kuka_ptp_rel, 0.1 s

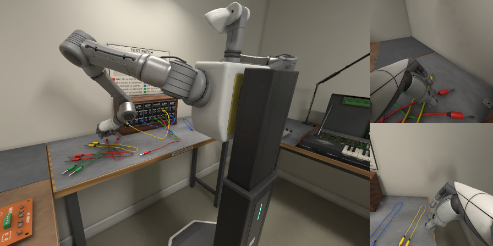R joints 116 117 -107 112 -91 60 -128, 502 -481 335, 12 23 -97, 88 -47 0, 5, tips 17 35 122, 18 67 124, 7 46 80, -11 43 71. L joints 96 58 -125 114 -139 72 3, 601 334 55, 51 -13 -85, -26 -97 0, 5, tips 17 -35 122, 18 -67 124, 7 -47 80, -11 -44 71. Torso joints 749. Base. Camera -348 585 451, 71 -63 -32, -65 -76 6

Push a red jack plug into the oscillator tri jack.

L: PTP_REL {A1 -1.09, A2 -1.11, A3 0.39, A4 -2.24, A5 -0.05, A6 -0.81, A7 -0.37}
L: GRIP(5.5)
